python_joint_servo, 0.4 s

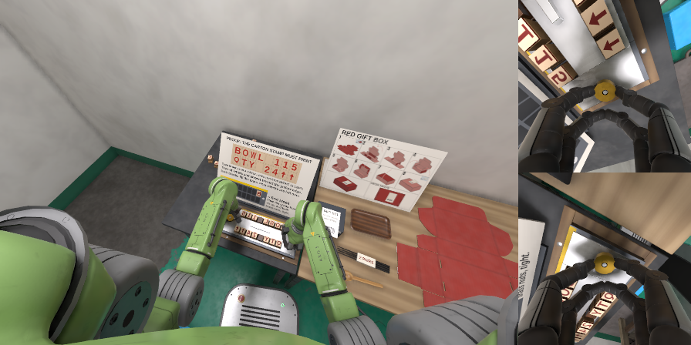R joints -18 -33 47 80 149 115 -36, 351 -76 867, -3 12 -99, -96 -29 0, 24, tips 18 -20 147, 18 20 146, -18 4 142, -18 -5 142. L joints -5 -33 62 60 26 -102 -7, 426 195 865, 8 9 -99, -72 69 0, 24, tips 19 20 146, 18 -20 146, -18 -4 141, -18 6 141. Torso joints 841. Base. Head 8 55. Camera 104 11 1677, 57 8 -82, 14 -99 0
right.servo_j([-0.318, -0.569, 0.820, 1.388, 2.600, 2.002, -0.636])
right.gripper.move(0.024)
right.move_thumb(0.018, -0.020, 0.147)
right.move_index(0.018, 0.020, 0.146)
right.move_middle(-0.018, 0.004, 0.142)
right.move_ring(-0.018, -0.005, 0.142)
left.servo_j([-0.079, -0.580, 1.084, 1.049, 0.461, -1.785, -0.124])
left.gripper.move(0.024)
left.move_thumb(0.019, 0.020, 0.146)
left.move_index(0.018, -0.020, 0.146)
left.move_middle(-0.018, -0.004, 0.141)
left.move_ring(-0.018, 0.006, 0.141)
torso.move(0.841)
base.move(0.000, 0.000, 0.000)
head.move(0.140, 0.959)

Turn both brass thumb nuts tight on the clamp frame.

right.servo_j([-0.337, -0.613, 0.828, 1.427, 2.612, 1.870, 0.400])
right.gripper.move(0.010)
right.move_thumb(0.018, 0.011, 0.132)
right.move_index(0.018, -0.019, 0.125)
right.move_middle(-0.018, -0.020, 0.126)
right.move_ring(-0.018, 0.020, 0.126)
left.servo_j([-0.048, -0.570, 1.004, 1.157, 0.547, -1.769, -1.024])
left.gripper.move(0.009)
left.move_thumb(0.018, -0.008, 0.132)
left.move_index(0.018, 0.019, 0.124)
left.move_middle(-0.018, 0.017, 0.128)
left.move_ring(-0.018, -0.015, 0.129)
torso.move(0.838)
